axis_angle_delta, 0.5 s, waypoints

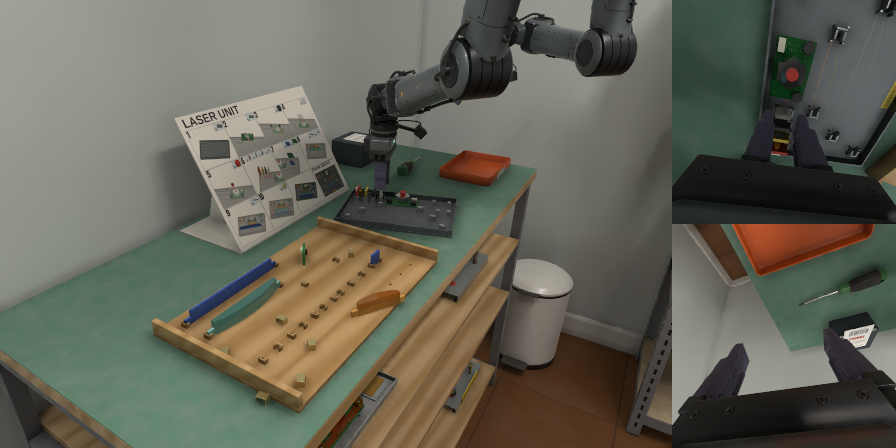R 397 -401 203, 48 -1 -88, 1 100 0, 94. L 398 22 56, 0 0 -100, -41 91 0, 27. Base. Camera -256 975 499, 58 -69 -44, -76 -64 0

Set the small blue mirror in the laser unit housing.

right position: 0.0 0.0 0.0
left position: -4.9 7.6 1.7; rotation: 0.08 0.01 -1.00 4.5; gripper: 3.8
base: 0.0 0.0 0.0
